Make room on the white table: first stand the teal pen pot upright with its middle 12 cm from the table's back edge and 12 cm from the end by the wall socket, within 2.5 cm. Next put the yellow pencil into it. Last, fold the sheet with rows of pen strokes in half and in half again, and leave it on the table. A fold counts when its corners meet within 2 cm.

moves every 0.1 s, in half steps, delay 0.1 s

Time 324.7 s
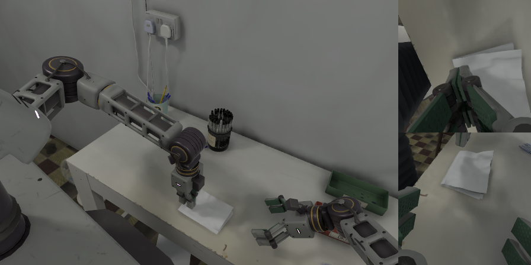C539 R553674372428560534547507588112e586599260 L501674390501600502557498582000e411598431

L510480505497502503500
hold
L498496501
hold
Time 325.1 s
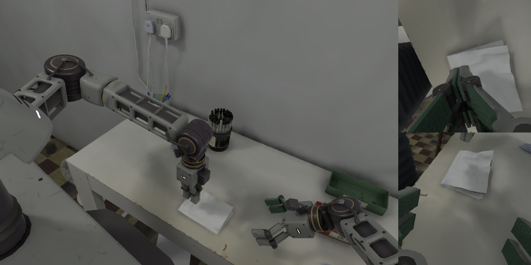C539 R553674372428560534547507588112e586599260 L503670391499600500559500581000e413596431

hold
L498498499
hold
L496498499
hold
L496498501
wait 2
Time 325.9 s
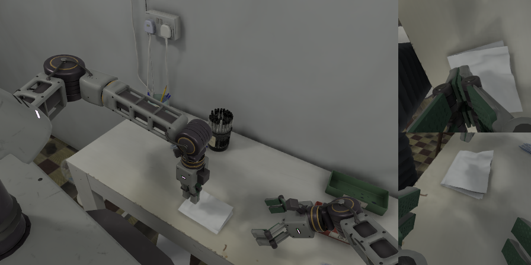C539 R553674372428560534547507588112e586599260 L503670391499600500559500581000e412596431

hold
L501504510
L505508524
L509514537
L513520544
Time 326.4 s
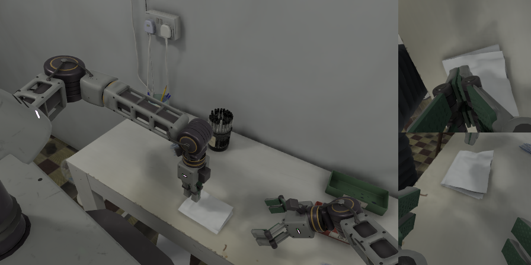C539 R553674372428560534547507588112e586599260 L504672395499600500559500581000e412597431

L510526535
L504528520e506510500
L501530512e506506500
L500530508e506510500
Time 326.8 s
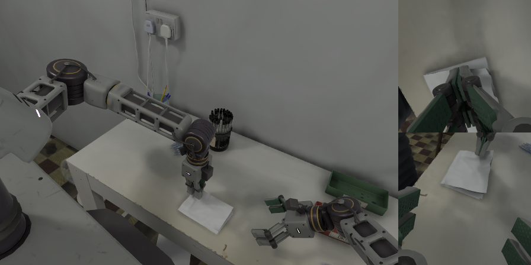C539 R553674372428560534547507588112e586598260 L506678402499600500559500581000e413599431

L499530504
L499526504
L501520504
L498518501
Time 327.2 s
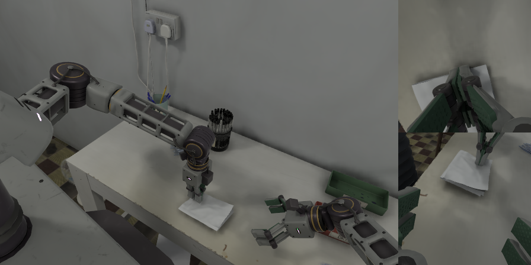C539 R553674372428560534547507588112e586599260 L507685403499600500559500581000e414602431

L498512499
L498510499
hold
hold
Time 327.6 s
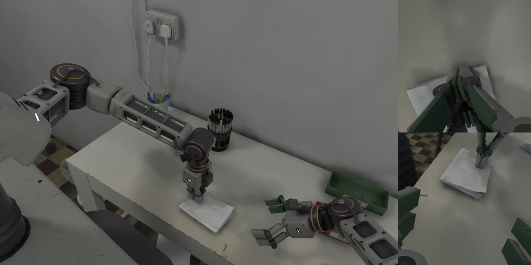C539 R553674372428560534547507588112e586599260 L507687403500600501559500581000e414603431

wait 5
R500496500 L498504499
L498496499
L498480499
L497464497
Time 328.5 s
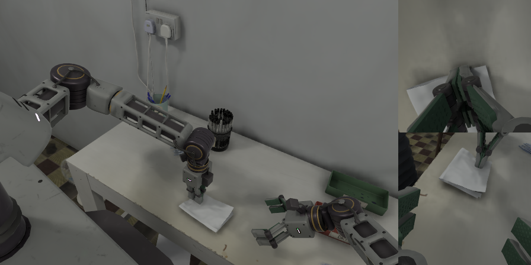C539 R554674372428560534547507588112e586599260 L507686403500600500559500581000e414603431

R497496497 L502456493
L507458488500500500540
L518464476500500500540
L530472466500500500540
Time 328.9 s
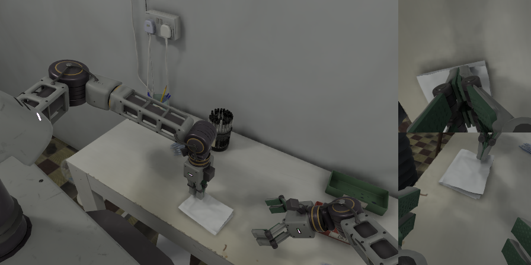C539 R554674372428560534547507588112e586599259 L508678402500600500559500581000e414600431

L533482463500500500540
L531486464500500500540
L522488470500500500540
L514492483499500498540
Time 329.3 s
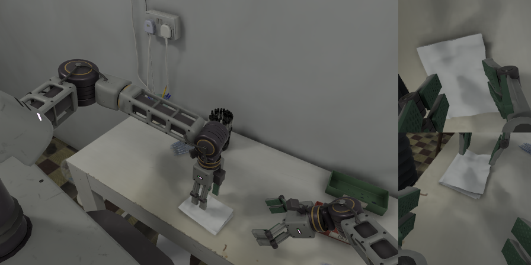C539 R554674372428560534547507588112e586599259 L515674394499600500559500581068e423599428

L504494493499500498531
hold
hold
hold
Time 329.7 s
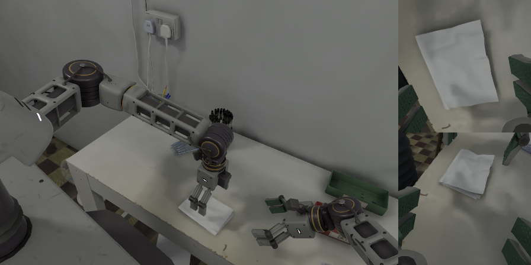C539 R554674372428560534547507588112e586599259 L517673392500600500559500581112e425598428

L494498502501506498500
L491496505501512498500
L484496511503518495500
L480494516504524493500
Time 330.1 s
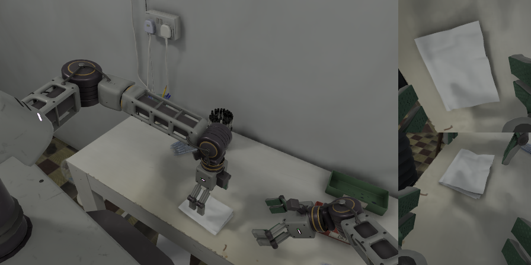C539 R554674372428560534547507588112e586599259 L517673392501600501562499578112e424598428

L476494518504530493500
L475494520506534492500e463494509
L476494518506534492500e462492507
Re499502511 L476494518504534493500e462494507
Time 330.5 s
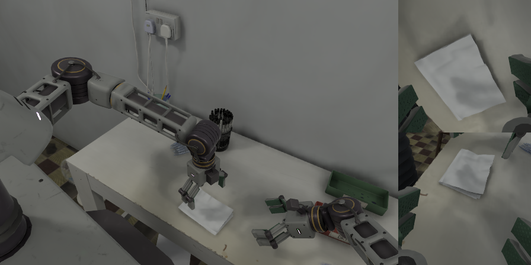C539 R554674372428560534547507588112e586598260 L512673396507600504578492562112e416597430

L474498518504534493500
L477488521505532490500
L474498516504532493500
L476496518503534491500
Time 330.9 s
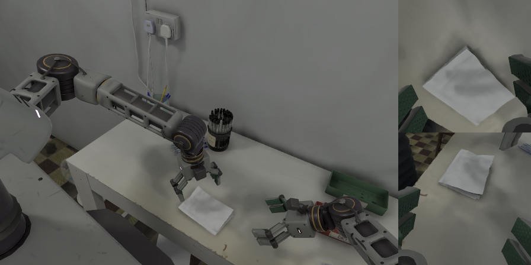C539 R554674372428560534547507588112e586598260 L507672401515599505590485540112e406596432

L478496517503532489500
L478498517501530489500
L482500516499532488500
L484502515497532484500
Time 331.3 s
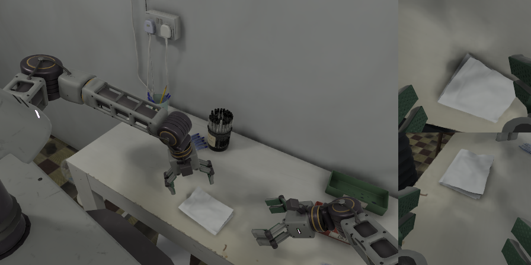C539 R554674372428560534547507588112e586598260 L503672404523597503596477516112e395598432

L483502513497530484500
L483500513497530484500
L483502513495532485500
L483502513495532485500
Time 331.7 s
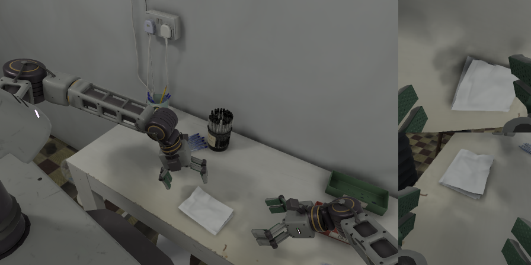C539 R554674372428560534547507588112e586598260 L499672408534594494594465493112e382600430

L483502513495530485500
L483500513497530484500e468506491
L483500513497532484500e472504491
L483502513495532485500
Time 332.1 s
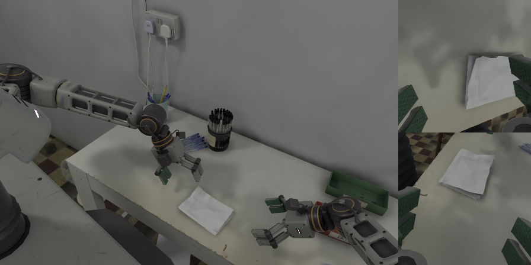C539 R554674372428560534547507588112e586598260 L496673411542589482585454472112e373603428

L483502513495530485500
L486500510496526487500
L490500507499520490500
L492500502500514494500
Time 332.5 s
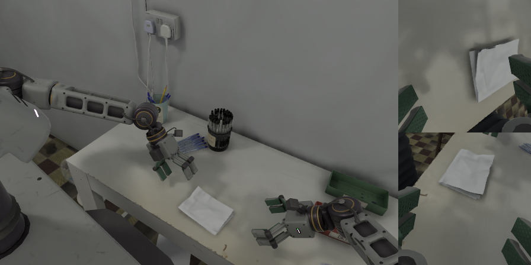C539 R554674372428560534547507588112e586598260 L492674414546583470571445456112e367605426

L496498501
hold
hold
hold
hold
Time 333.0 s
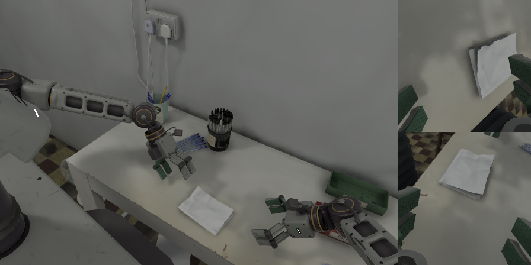C539 R554674372428560534547507588112e586598260 L492674415547582467566443452112e367606426

hold
hold
L499496498
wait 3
L504498493504502505478
L509498489507502510460
L517498487513502517460
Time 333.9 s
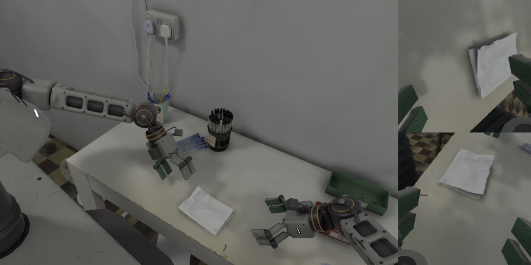C539 R554674372428560534547507588112e586598260 L492674415545583467567444451112e368605426

L522500483518502524460
L526500482520502525461
L524498482519502523460
L522498481519502523500e583476513
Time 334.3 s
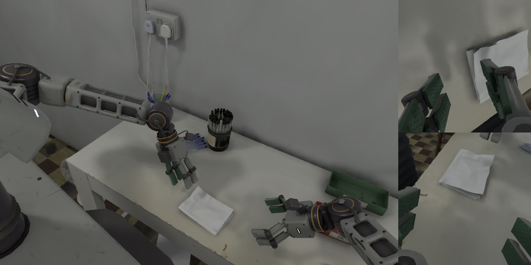C539 R554674372428560534547507588112e586598260 L497675411530592477574462444045e381603430

L522498481520504525466e592474508
L524496482520504525500e595476503
L524498482519502523500
L519504486516502520500
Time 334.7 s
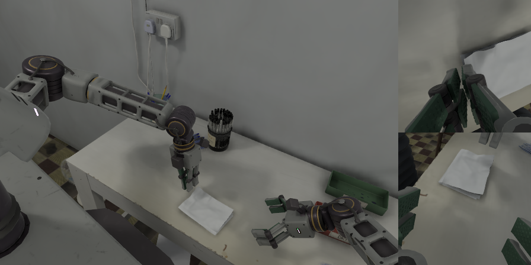C539 R554674372428560534547507588112e586598260 L503675408512599491578485439000e399597432

L512514490513502515500
L507522496
L502528499
L499532502500500500500
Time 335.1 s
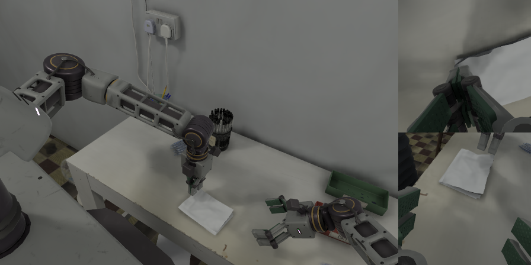C539 R554674372428560534547507588112e586598260 L506678405500600500578500437000e412596431

L497530503
L498524501
L498522501
L498516501
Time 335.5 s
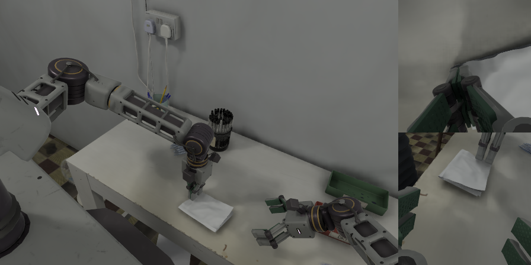C539 R554674372428560534547507588112e586598260 L507685406500600500578500437000e413599431

L498510499
hold
hold
hold
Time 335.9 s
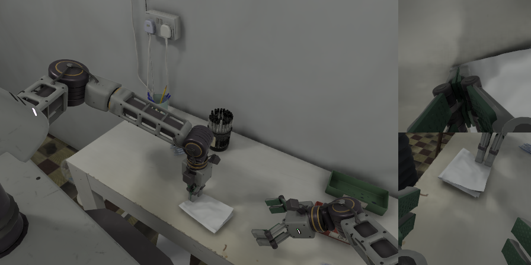C539 R554674372428560534547507588112e586598260 L507687406500600500578500437000e413600431

R498498501
L498506499
L498498499
L496482499
L496460499
L494450500499500496500
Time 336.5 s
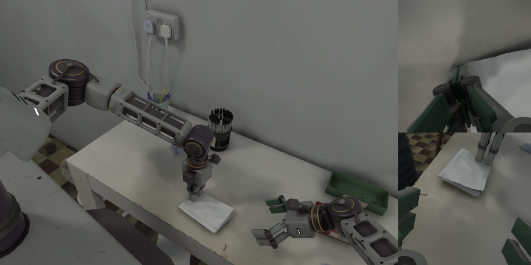C539 R554675372428560534547507588112e586598260 L507686406500600500578500437000e413600431

L490452501496500493500
L483466507490498488500
L477478513484498480500
L471490515480498475525
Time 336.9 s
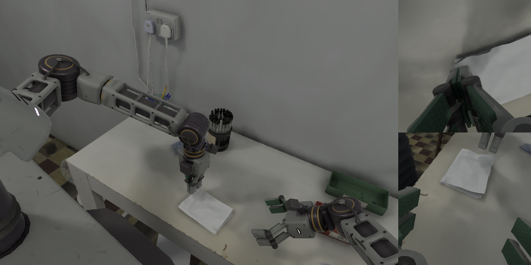C539 R554674372428560534547507588112e586598260 L505676407506600497578494438000e406597432

L469494515477498473500
L468496518477496473540
L470496517477496471540
L471496515479498471540
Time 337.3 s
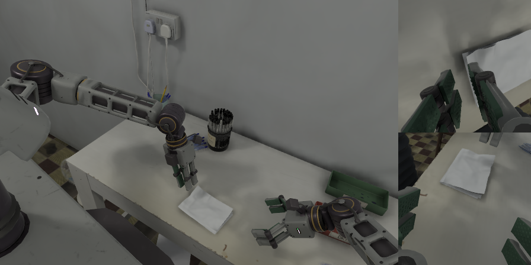C539 R554674372428560534547507588112e586598260 L499675411525595481575469442032e386601431

L472494517480498475540
L477494513484498480540
L484496509489498484524
L490498503493498492500
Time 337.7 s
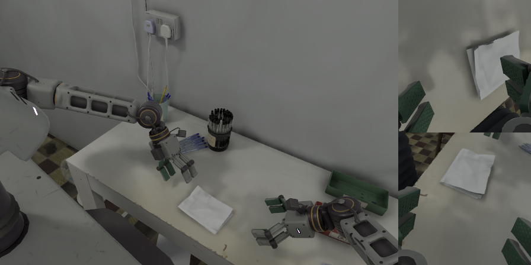C539 R554674372428560534547507588112e586598260 L493674414543585469568447450107e369606427

hold
hold
hold
L502498493504502505479
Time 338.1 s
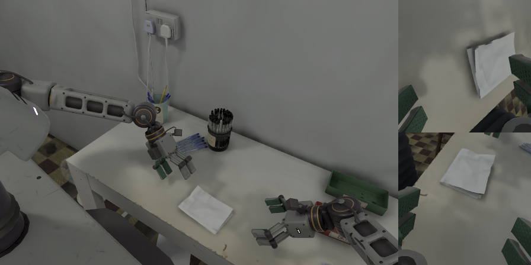C539 R554674372428560534547507588112e586598260 L492674415547582467566443452112e366606426

L507498488507502510460e529488512
L512500484513502517460
L515500481517504522460
L518498478519504523472
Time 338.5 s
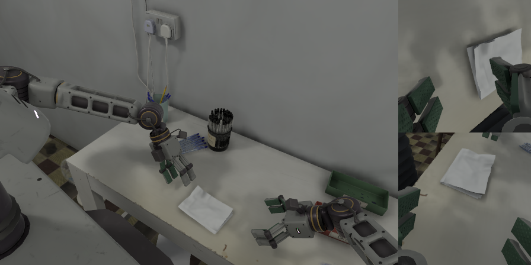C539 R553674372428560534547507588112e586599260 L494675413538588472571453447065e372604428

L517500478519502523471
L517500478519504523500
L517498480519504523468
L517498478519504523500
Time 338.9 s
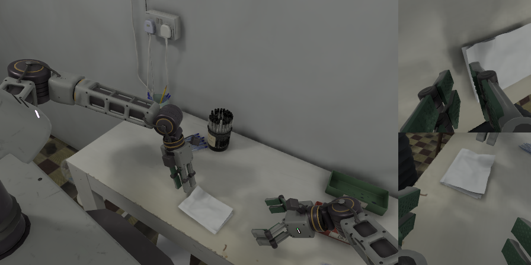C539 R554674372428560534547507588112e586598260 L498675408520597485576474440024e386601431

L517498478519502523482
L513502481516502520500
L510508485513504517500
L505520490509502510500e546494495
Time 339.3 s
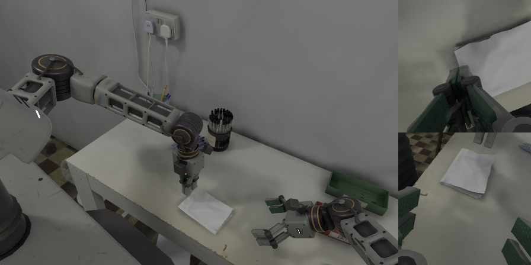C539 R554674372428560534547507588112e586598260 L502676404504600497577496436000e403597432

Re500504506 L501530496e527504498
L498532499501500502500e513520500
L498526501e510514497
L495534497
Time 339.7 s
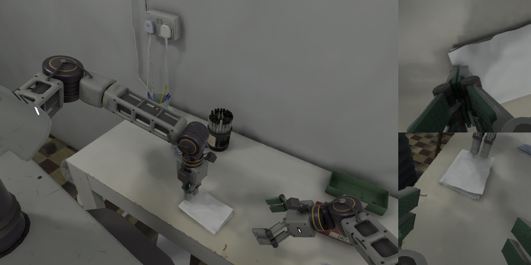C539 R554674372428560534547507588112e586598260 L503682403500600500577500436000e410597431

L498524499
L498512501
L496510499
L496510499
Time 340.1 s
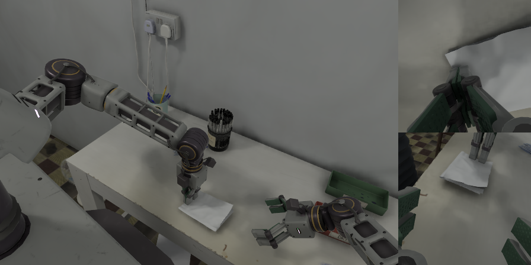C539 R554674372428560534547507588112e586599260 L503687403500600500577500436000e411600431

L498510499500500500500
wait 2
L496502499
L496492499
L498472499
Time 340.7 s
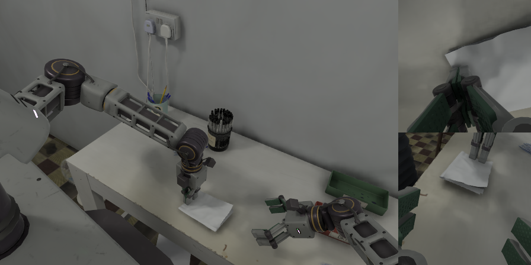C539 R554674372428560534547507588112e586599260 L503687403500600500577500436000e410600431

L496454499499500498500
L492452502496500495500
L490460507491498490500
L486474515487496483500
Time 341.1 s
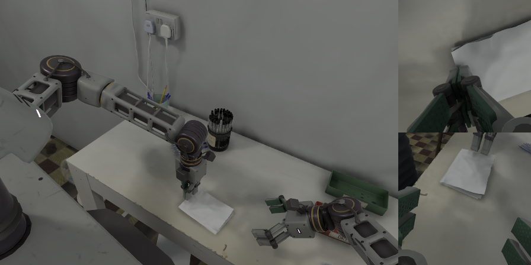C539 R554674372428560534547507588112e586599260 L502679403502600499577498436000e407597431

L480486518483496478527
L477492521478498475500
L478494523477498471540
L478496523477496471540
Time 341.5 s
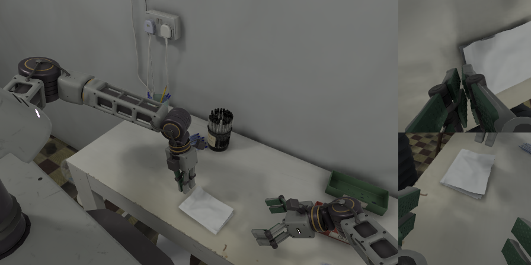C539 R554674372428560534547507588112e586599260 L499675407518598487576478439015e391600432

L477494521477496473540
L479494521480496475540
L481494520482496476540
L484496515486496481524
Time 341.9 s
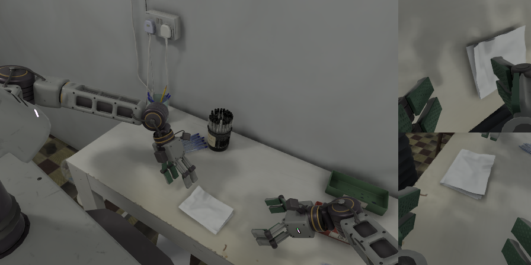C539 R554674372428560534547507588112e586599260 L494675412538588472570453447088e373605428

L490496509492498488500
L497496503496498495500
hold
hold
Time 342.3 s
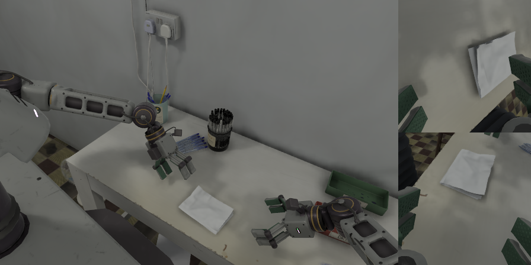C539 R553674372428560534547507588112e586599260 L492674415547582467566443452112e366606426

L498498499
L498498499
L501496496501494504500
L504496493500486506500e510488505
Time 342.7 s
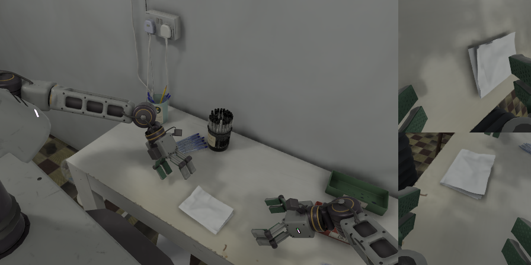C539 R554674372428560534547507588112e586599260 L492674415547582467567443452112e366606426

L505496490501478510500
L508494491502470514493
L511494488503468516500
L509496487503468516489
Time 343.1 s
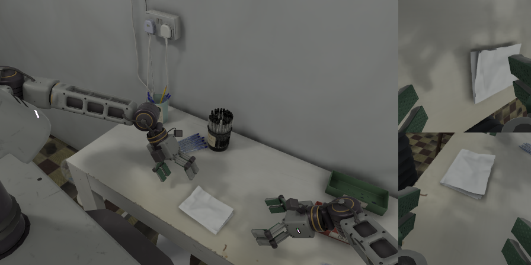C539 R554674372428560534547507588112e586599260 L494674413545586477580450466107e369604427

L509494489505468515500
L509494489505466515495
L507494488503466516500
L507494489503468516496
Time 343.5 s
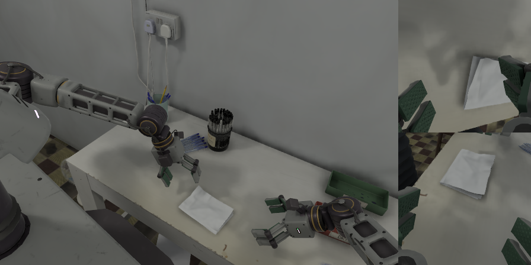C539 R554674372428560534547507588112e586599260 L496673411538592489591461487095e375601429

L509494489503468516500
L509494489503466516495
L507494489503468516500e550482508
L507494488503468516496
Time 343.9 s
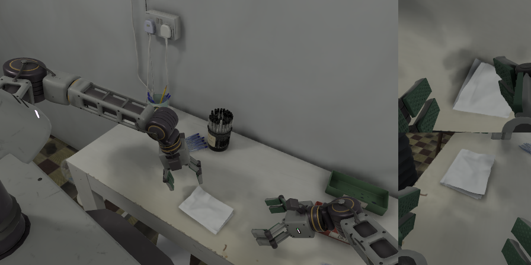C539 R554674372428560534547507588112e586599260 L498673409528596499596472511085e384599431

L509494487503466516500
L509496487502466514495
L509500489500466513500
L509504489495466510494
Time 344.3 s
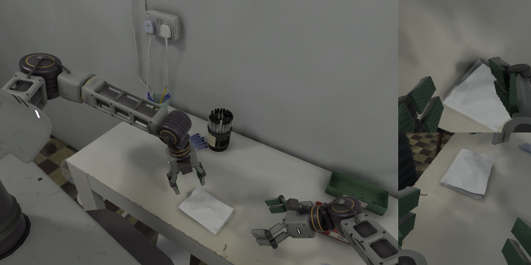C539 R554674372428560534547507588112e586599260 L500672406516599506592483535075e396596432

L511506488494466508500
L512506490495466510494
L512506490495466510500
L511506488494466508497
